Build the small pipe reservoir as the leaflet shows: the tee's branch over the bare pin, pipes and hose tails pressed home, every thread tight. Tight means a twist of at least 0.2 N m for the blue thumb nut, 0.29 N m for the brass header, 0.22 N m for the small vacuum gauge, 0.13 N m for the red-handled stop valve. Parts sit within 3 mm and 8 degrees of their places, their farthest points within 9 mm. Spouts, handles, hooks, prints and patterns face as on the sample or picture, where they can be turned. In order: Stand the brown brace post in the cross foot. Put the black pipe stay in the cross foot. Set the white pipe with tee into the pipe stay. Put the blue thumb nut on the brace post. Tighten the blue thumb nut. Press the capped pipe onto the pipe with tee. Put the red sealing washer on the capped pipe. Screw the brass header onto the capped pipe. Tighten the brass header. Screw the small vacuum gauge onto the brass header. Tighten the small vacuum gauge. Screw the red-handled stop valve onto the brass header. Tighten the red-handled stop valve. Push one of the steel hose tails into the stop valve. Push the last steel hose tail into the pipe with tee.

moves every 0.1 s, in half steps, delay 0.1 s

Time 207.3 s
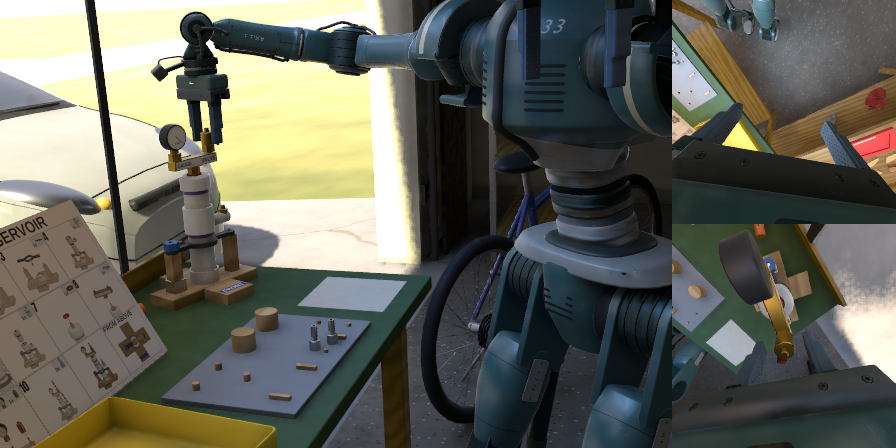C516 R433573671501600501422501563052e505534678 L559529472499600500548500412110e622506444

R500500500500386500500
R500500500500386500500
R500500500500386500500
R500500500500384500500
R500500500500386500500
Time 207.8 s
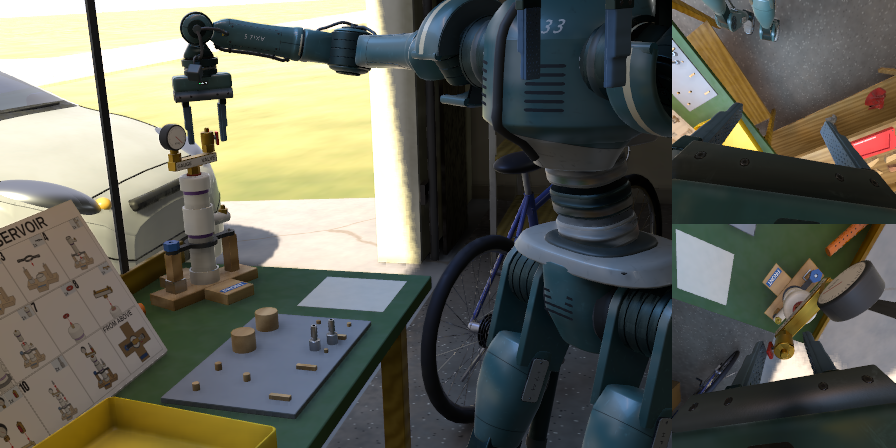C516 R433573671501600501407502465052e506534678 L559529472499600500548500412110e622506444

R500500500500386500500
R500500500500390500500
R500500500500408500500
R500500500500434500500
R500500500500464500500
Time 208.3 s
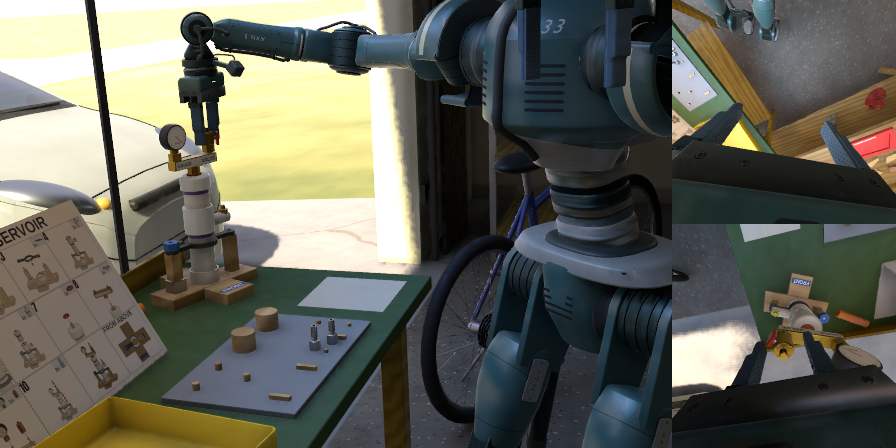C516 R433573671501600501478501403052e506534678 L559529472499600500548500412110e622506444

R500500500500488500460
R500500500500500500460
R500500500500502500460
R500500500500500500460
hold
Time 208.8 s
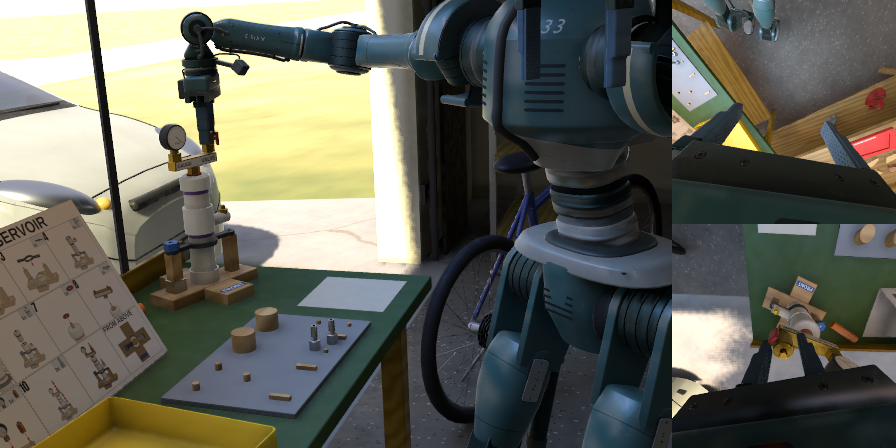C516 R433573671501600501493501400031e506534678 L559529472499600500548500412110e622506444

hold
hold
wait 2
R500502500500524500500
R500502500498550499500
R500502500498580499500
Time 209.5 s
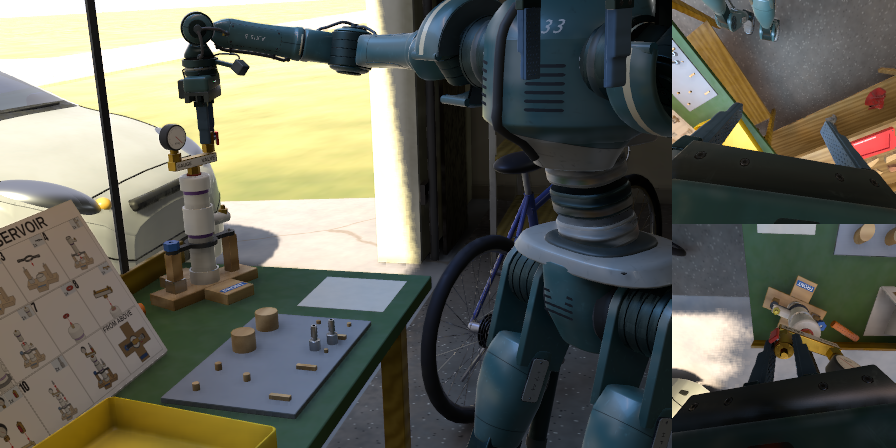C516 R433573671501600501487501401024e506534678 L559529472499600500548500412110e622506444

R499504497500600500500
R501504498500610500500
R500504500498614499500
R500502500498616499500
R500502500498614499500
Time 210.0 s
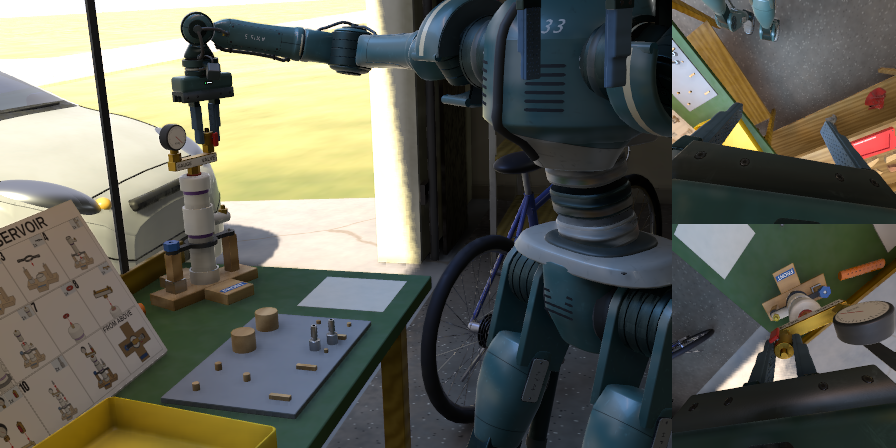C516 R433573671501600501415501447024e506534678 L559529472499600500548500412110e622506444

R500502500498614499500
R501502498500614500500
R501502498500614500500
R500502500498614499500
R500502500500614500500
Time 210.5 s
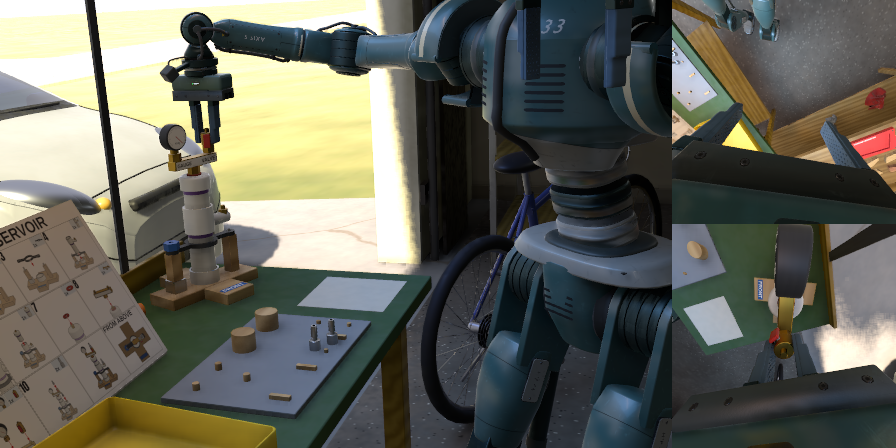C516 R433573671501600501412501547024e506534678 L559529472499600500548500412110e622506444

R501504498500614500500
R500504500500614500500
R500502500500612500500
R501502498500614500500e502494504
R501502498500614500500
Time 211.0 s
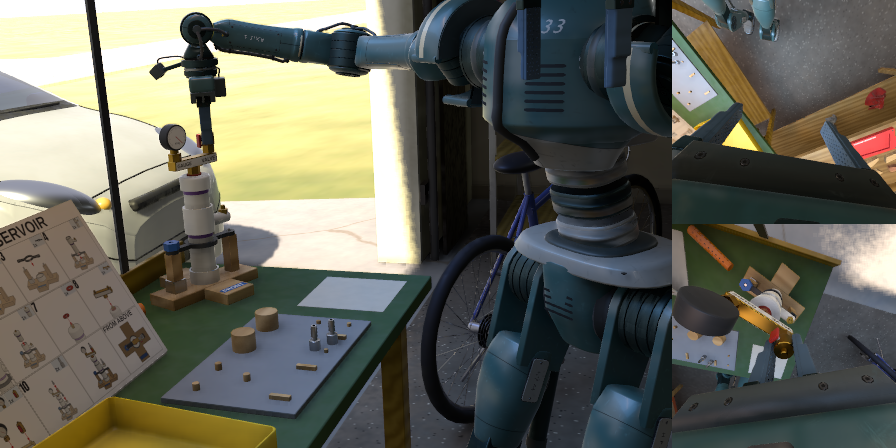C516 R433573671501600501495499600024e505534678 L559529472499600500548500412110e622506444

R500502500500616500500
R501502498500614500500
R501502498500614500500
R501502498500612500500
R501502498500612500500
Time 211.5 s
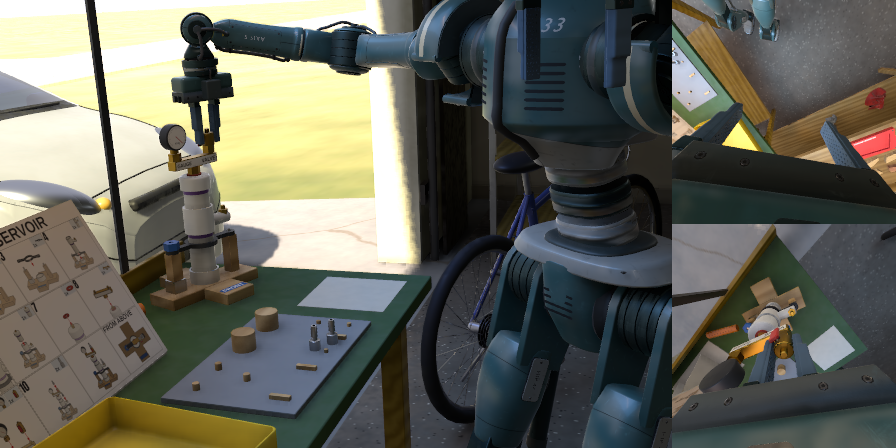C516 R433574671501600501584499554024e506534678 L559529472499600500548500412110e622505444

R500502500500614500500
R498502499500614500500
R499504497500616500500
R501504498500616500500
R500504500500610500500
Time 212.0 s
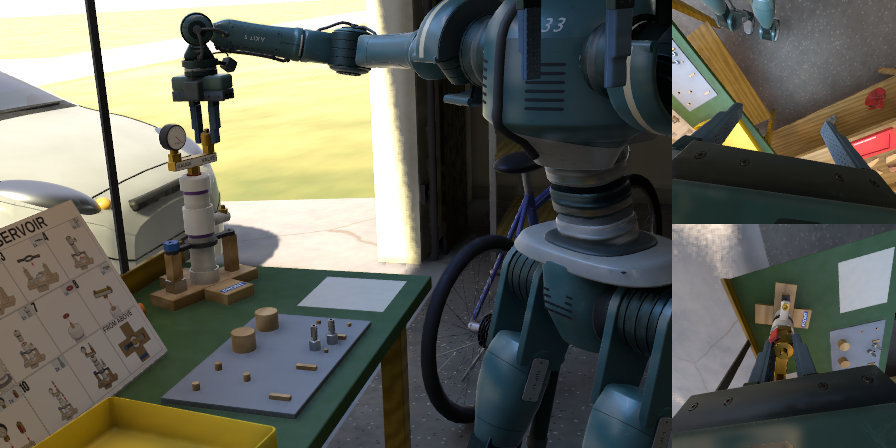C516 R433574671501600501589499455024e506534678 L559529472499600500548500412110e622505444

R498502499500590500500
R498502499500566500500
R498502499500536500500
R500502500500512500528
hold
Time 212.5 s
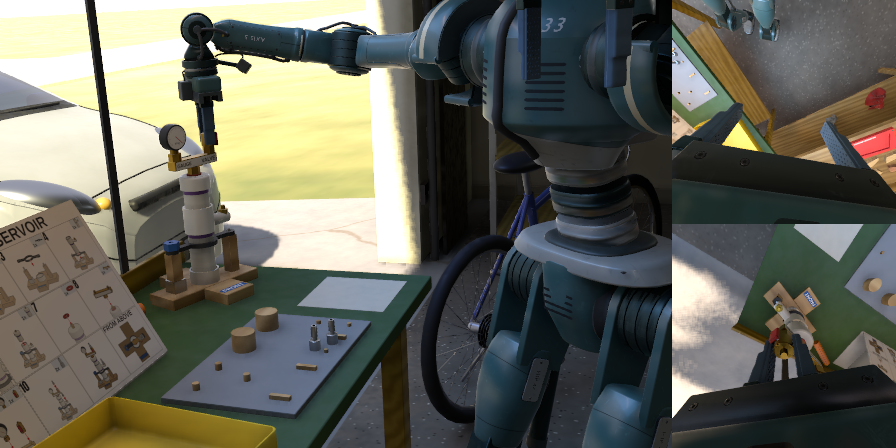C516 R433574671501600501538500408024e506534678 L559529472499600500548500412110e622505444

hold
R500500500
hold
hold
hold
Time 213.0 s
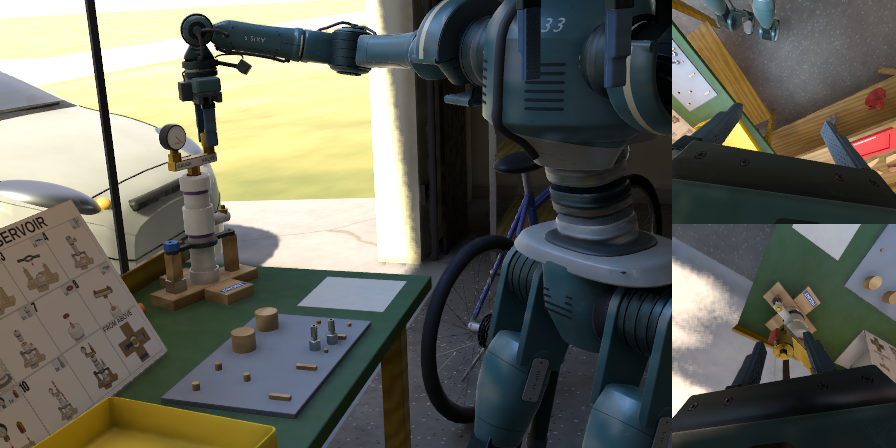C516 R433574671501600501538500407052e506534678 L559529472499600500548500412110e622505444

hold
R500498500500478500500
R500496500500454500500
R498498499500426500500
R500500500500406500500
R500500500500394500500
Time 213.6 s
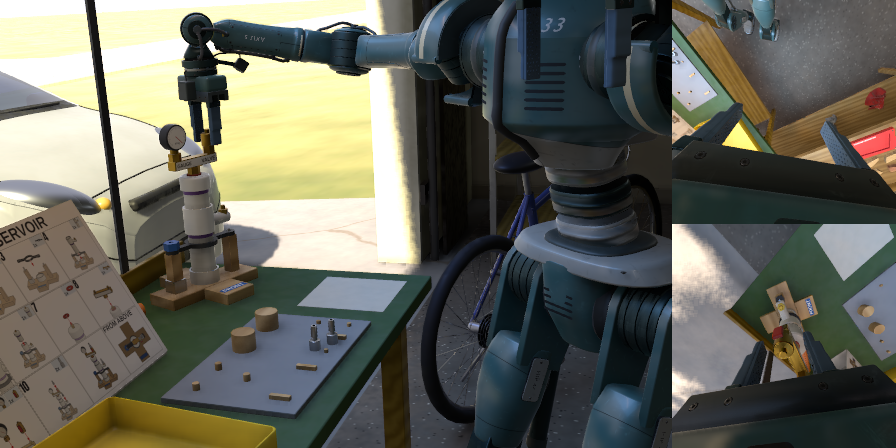C516 R433574671501600501571500430052e506534678 L559529472499600500548500412110e622505444

R500500500500392500500
R500500500500392500500
R500500500500394500500
R500500500500394500500
R500500500500392500500
